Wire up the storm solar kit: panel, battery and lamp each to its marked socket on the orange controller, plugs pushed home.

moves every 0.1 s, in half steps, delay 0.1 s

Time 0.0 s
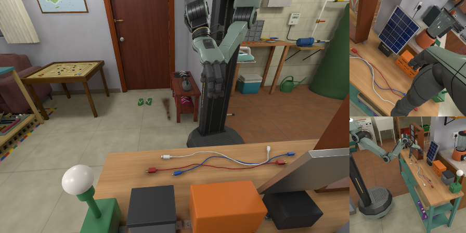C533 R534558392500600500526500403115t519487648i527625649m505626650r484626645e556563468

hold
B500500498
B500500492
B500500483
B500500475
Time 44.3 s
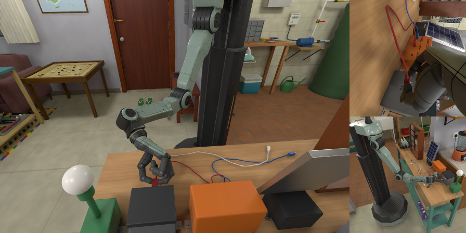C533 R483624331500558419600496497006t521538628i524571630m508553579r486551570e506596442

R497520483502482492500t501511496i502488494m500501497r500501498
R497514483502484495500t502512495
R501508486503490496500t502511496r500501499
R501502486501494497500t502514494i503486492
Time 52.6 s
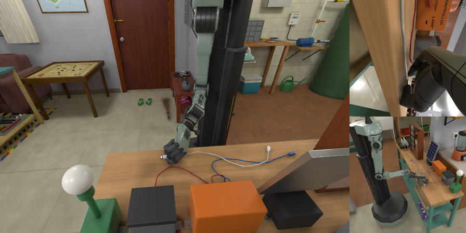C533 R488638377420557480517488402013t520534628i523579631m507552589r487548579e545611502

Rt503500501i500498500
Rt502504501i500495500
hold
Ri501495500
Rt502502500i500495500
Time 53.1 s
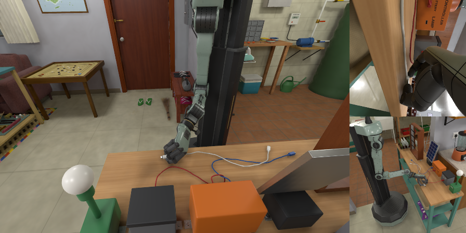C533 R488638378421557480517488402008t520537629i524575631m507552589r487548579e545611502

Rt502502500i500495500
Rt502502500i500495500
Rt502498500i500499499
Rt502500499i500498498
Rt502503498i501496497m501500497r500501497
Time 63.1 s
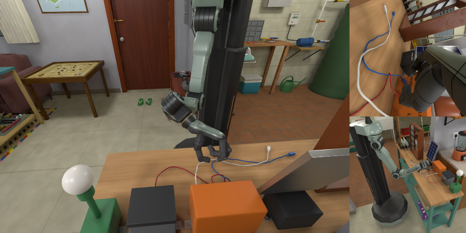C533 R539615352509585448598483490011t522535629i524578630m508553589r487548580e529606453

R581502537534510495500
R581502534536510494500m500500501
R583504533536508494500
R582504532534508495500
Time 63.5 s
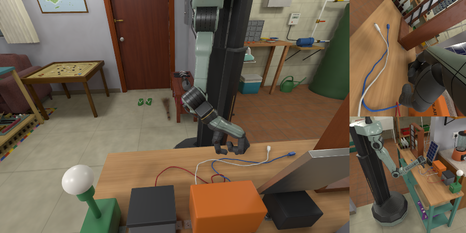C533 R558616361509595471596484478011t522535629i524578630m508553590r487548580e535607453

R580504533534510495500
R581504534534510495500
R581506534534510495500
R580508533534510495500
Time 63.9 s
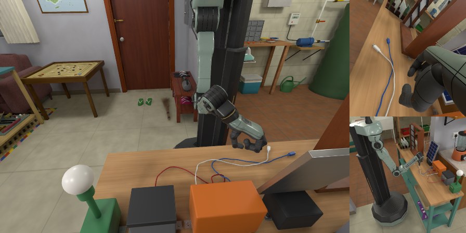C533 R576618369511599496594489466011t522535629i524578630m508553590r487548580e540606451

R580510533534510495500
R579516534533510493500
R571524533533510493500
R562530529529510495500
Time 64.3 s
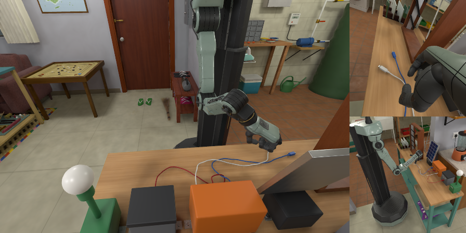C533 R592621377514597518591494458011t522535629i524578630m508553590r487548580e544606450

R551534526525508495500
R538536522517506497500
R526534518510504497500
R512520509
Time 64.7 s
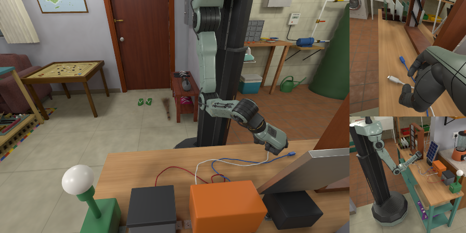C533 R603629383518592534588500452011t522535629i524578630m508553590r487548580e547607453

hold
hold
R507504505493500504500
R515508510486502508500
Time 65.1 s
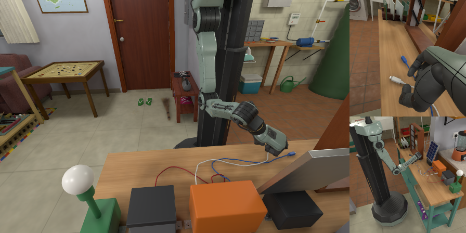C533 R604630383519592534588500452011t522535629i524578630m508553590r487548580e547607454

R522512515481502511500
R522516515477502513500
R520518514477502513500
R516518512478502510500
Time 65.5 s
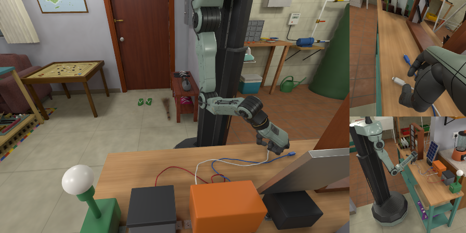C533 R609634386509598517587500451011t522535629i524578630m508553590r487548580e549609463

R511522508483500507500
R507522505490500506500
R505522504493500504500
R501520502
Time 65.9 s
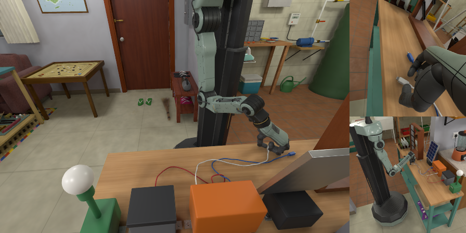C533 R610638387504600508587500450011t522535629i524578630m508553590r487548580e548610467

hold
R500502500
hold
Ri499499501
Rt500501500
Rt500504500i500496500
Ri500495500
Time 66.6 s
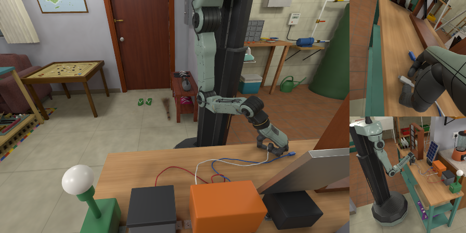C533 R610640387504600507587500451009t522536628i523576630m508553590r487548580e548611469

R498502501t500503500
Rt500502500i500496500
Ri500496500
Rt500502500i500496500
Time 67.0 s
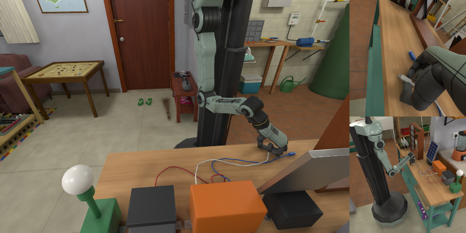C533 R610640387504600507587500451004t522539628i524572630m508553590r487548580e548611469

Rt500503500i500499500
Rt501503498i501497498m500500499r500501499
Rt502512494i503488494m500500496r500500497
Rt503519489i504481488r500500496
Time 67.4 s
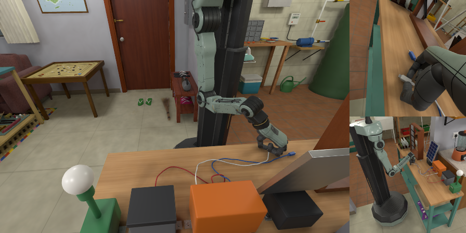C533 R610640387504600507587500451001t522541628i525570630m508553589r487548579e548611469

Rt503521488i504480487m500500496
Rt503522488i503478487m500500496r500500496
Rm500500496
Rm500500496r500500497
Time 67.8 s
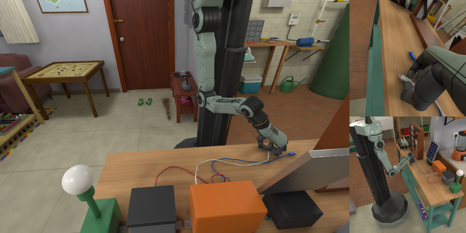C533 R610640387504600507587500451000t522542628i525569631m508553583r487548574e548611469

Rm500500496r500501497
hold
R500500500t503521488i504480487m500500497r500501497
R500488500500502500500t503517491i503483490m500501497r500501497
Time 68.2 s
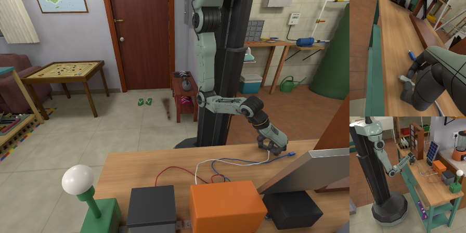C533 R610640387504600507587500451000t522542628i525569631m508553579r487549571e548611469

R497472499502506499500t503515492i503485491
R484458495501512497500t503513493i503487492m500501498r500501498
R466448489500518496500t502512494i502488493r500502499
R440452483501526493500t502511495i502489494
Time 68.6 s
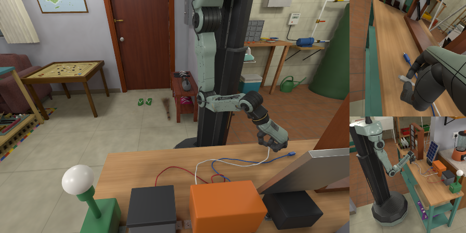C533 R607631386507599507582498443001t522541628i525569631m508554576r487551567e547611468

R420462476500532491500t502510495i502490494
R408474471500534491500
R403482470500534491500t502509496
R401488471501534493500
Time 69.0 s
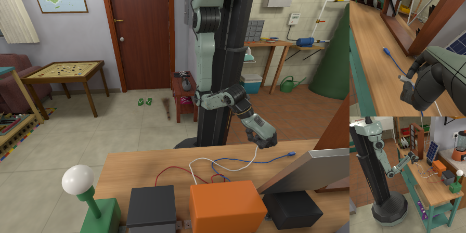C533 R587624380517599504565492424001t522541628i525569631m508554575r487552567e543611472

R403490470501534493500i501491495
R403488470499534494500
R401488471499536494500
R401490471500536491500
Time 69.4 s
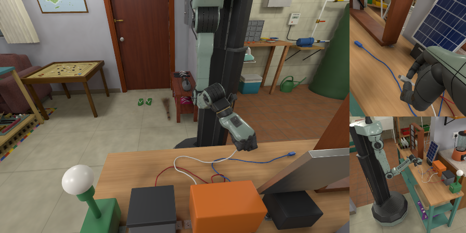C533 R566621373523597498541488410001t522541628i524569631m508554575r487552567e540612475

R403490470500534491500
R403488470499534494500
R403488470499536494500
R403488470501536493500
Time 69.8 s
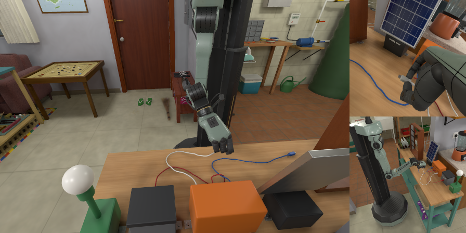C533 R547619368529596492519486403001t522541628i524569631m508554575r487552567e538612474

R401488471501536493500
R403490470500536491500
R403490470498536492500
R403492470499534494500
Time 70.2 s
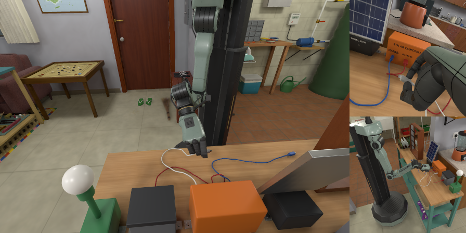C533 R523616360533593482487486402001t522541628i524569631m508554575r487552567e534611469

R401494471501534493500
R403500470501536493500
R403504470499536494500
R404508472498536492500
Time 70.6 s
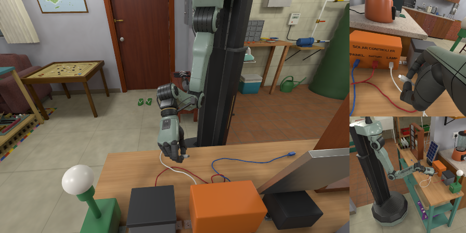C533 R504615354533591475464488408001t522541628i524569631m508554575r487552567e529609465

R404512472500536491500
R405518471501536493500
R405524471499536494500
R405524471499536494500
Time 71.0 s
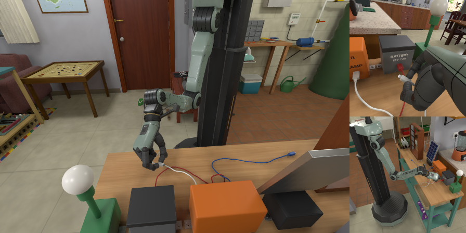C533 R480619347531588465437491423001t522541628i524569631m508554575r487552567e522607458

R405524471501536493500
R408526471500536491500
R411526472499536494500
R419522474500532496500
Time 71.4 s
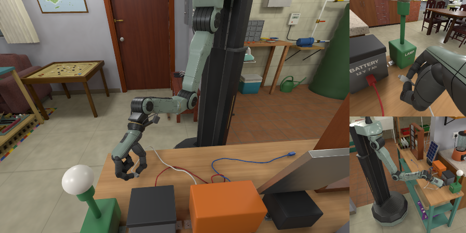C533 R459625340527586457418497442001t522541628i524569631m508554575r487552567e515603452

R430518478500528496500
R442516482500524496500
R455512486499518498500
R477506492500510500500
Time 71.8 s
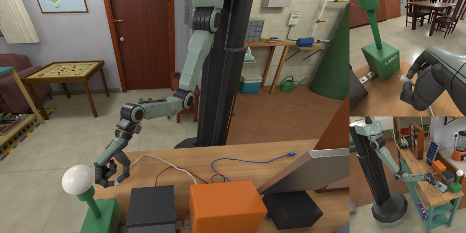C533 R446628336524585452410500456001t522541628i524569631m508554575r487552567e511600447

hold
R502500499
hold
R499500498
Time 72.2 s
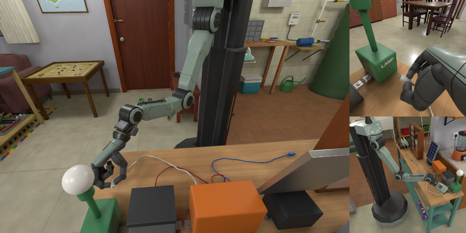C533 R445628336522585452409500459001t522541628i524569631m508554575r487552567e510599446

R500500496506506503500
R501500490513510507500
R504500486518514508500
R505502484523516508500
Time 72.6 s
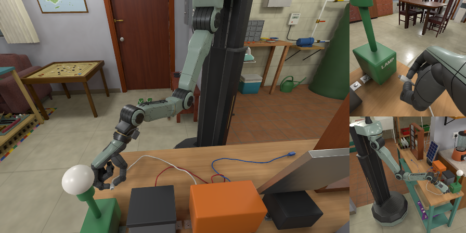C533 R444629335517588457407500463001t522541628i524569631m508554575r487552567e510598444

R504500482524518510500
R502500483524520510500
R502500483524520510500
R504500482524518510500t502508497
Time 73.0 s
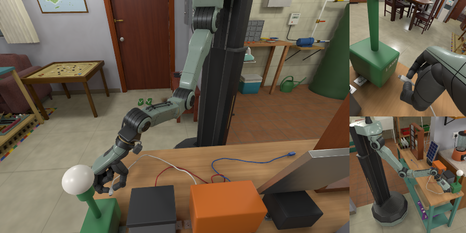C533 R444629331504596473402499479001t522541628i524569631m508554575r487552567e511591431

R505500484524516510500
R503500485521516509500
R502500487517514506500
R501498490512510505500
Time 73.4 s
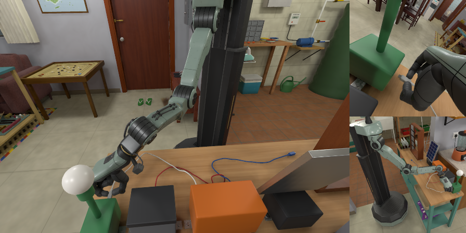C533 R445629328496599489401495491001t523541629i524569631m508554575r487552567e512583420

R501498490509506504500
R502500492506504503500
R502498495
hold
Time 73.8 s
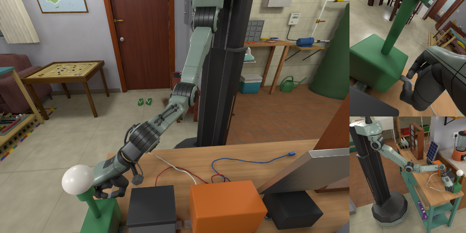C533 R445629327494600494400493494001t523541629i524569631m508554575r487552567e512579416

hold
R500500500
Rt501511495i502489493m500500501
R500500496t502518490i504483488r500499501
R499500494t503523487i505479485
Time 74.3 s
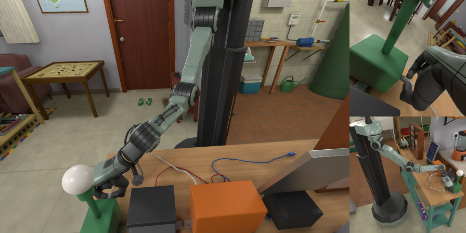C533 R445629327494600494400493494001t523541628i524569631m508554576r487552567e512579416

R501500493
R502500495t503524487i505477484r500501499
R503500494
R504500491
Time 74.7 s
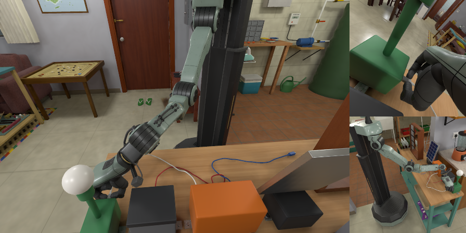C533 R445629326494600494400493494001t522542628i525569631m508554576r487552568e511578415

R502500492
R500500491499500498500
R502500492
R505500493500502500500
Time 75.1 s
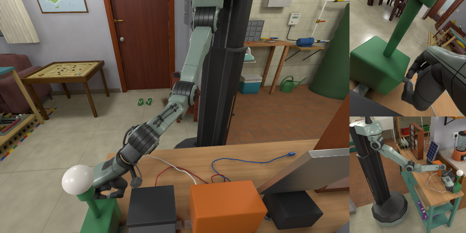C533 R444629325494600494400494495000t520542628i525569631m508554576r487552567e511577414

hold
hold
R504500491500502500500
R505500488500506500500t507523488m500500499
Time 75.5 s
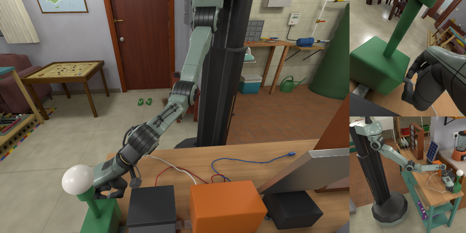C533 R445629325494600494400494496000t520542628i525569631m508554576r487552567e511577414

R504500486500506500500
R505500484500504500500
R505502481
R504502482
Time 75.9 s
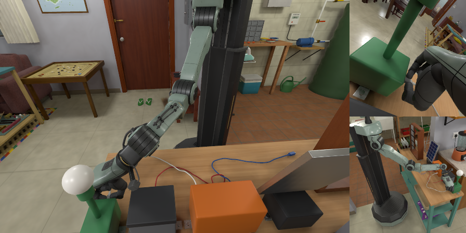C533 R445629325494600494400494500000t519543628i525569631m508554575r487552567e511574411

R504500482
R504500479t507523486i505477484
R506500478
R504500479
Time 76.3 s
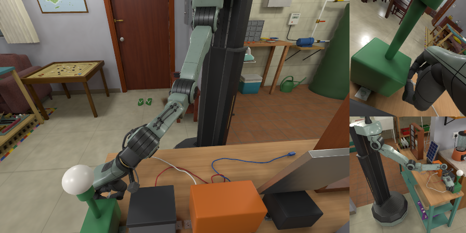C533 R445630324494600494400494500000t518543628i524569631m508554575r487552567e511573411

hold
hold
hold
R506500490
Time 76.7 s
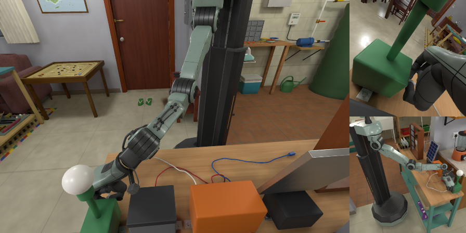C533 R445630323494600494400494501000t517543628i524569631m508554575r487552567e511572410

R504500495
R503502501
R503500505
hold
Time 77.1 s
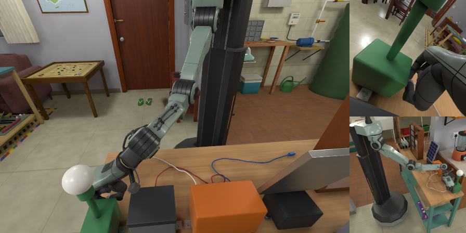C533 R445630323494600494400494500000t519544627i524569631m508554575r487552567e511574411

hold
hold
Rt503511495i503488494
R502498499t499500500i500499500
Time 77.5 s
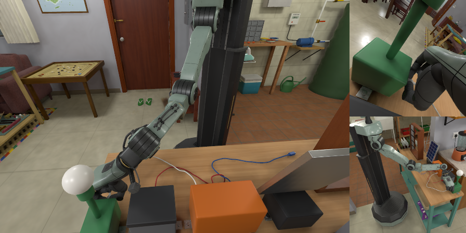C533 R445630324494600494400494500000t519544627i525569631m508554575r487552567e511574411

Rt500499500i499500500
R501498497i499500499
R502490503t501500499i500500499
R502480512t501500499i500500499
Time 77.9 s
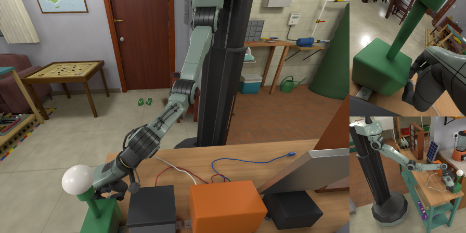C533 R445629324494600494400494500002t519541628i524571631m508554575r487552567e511574411

R513472527500496500500t500495500i499504499m500500501r500500501
R523470537499492498500t501494500i499507499m500499506r500498505
R533474543498488497500t502495501i499506500m500499507r500499506
R540478546498486497500m500500507r500499506
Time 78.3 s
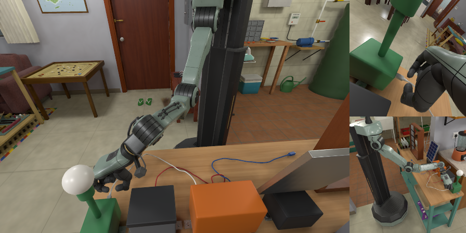C533 R449623330495600493400495496009t520537627i524576630m508553579r487551570e513581417

R546480545497484495500m500500507r500499506
R559482547499480494500t501500501m500499506r500498505
R570484550499476494500i500499500m499499505r500498504
R582488548498474492500
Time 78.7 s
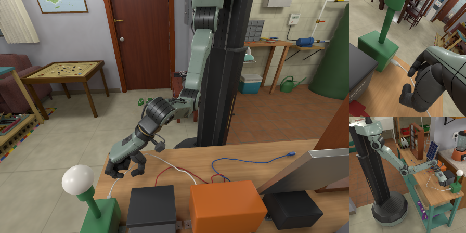C533 R463618341500599490402498479010t522536629i523577630m508552588r487549578e520595432

R592492540497474490500m500500501
R598498535498472492500r500500501
R599500529496472493500
R600502526497472490500
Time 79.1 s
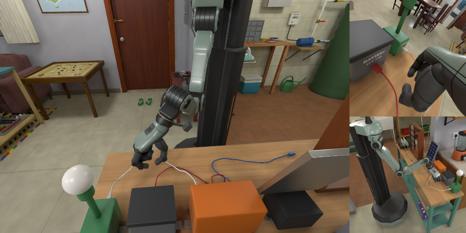C533 R484617349507599487408501460010t522536629i523577630m508552589r487548580e528603444

R599502525497472490500
R601504524497472490500
R602504523497472490500
R601502524496472493500
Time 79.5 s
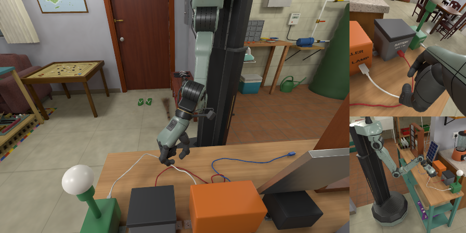C533 R507617355516598487419505441010t522536629i523577630m508552589r487548580e534607454

R601502524496472493500
R601504521497472490500
R601504521497472490500
R600504522497472490500
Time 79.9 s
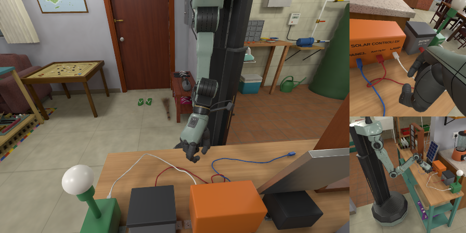C533 R530617360523597488434506426010t522536629i523577630m508552589r487548580e539610463

R601504524497472490500
R602502523495472491500
R601502521495472491500
R600502522497472490500
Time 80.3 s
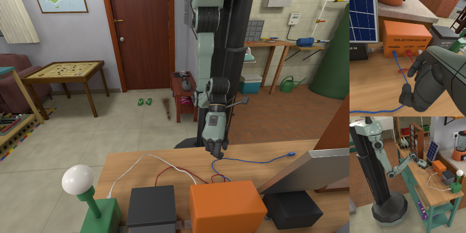C533 R552618365530595490451507413010t522536629i523577630m508552589r487548580e542611470

R602504523497472490500
R601504521495472491500
R601502521495472491500
R601502521497472490500
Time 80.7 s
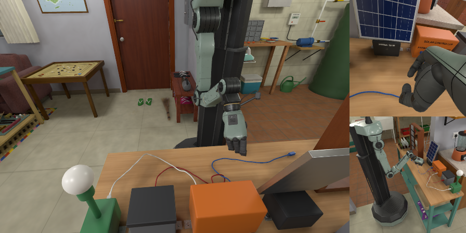C533 R575618370537593494471506405010t522536629i523577630m508552589r487548580e543612474

R601504521497472490500
R600504522495472491500
R601504524495472491500
R600510522497472490500
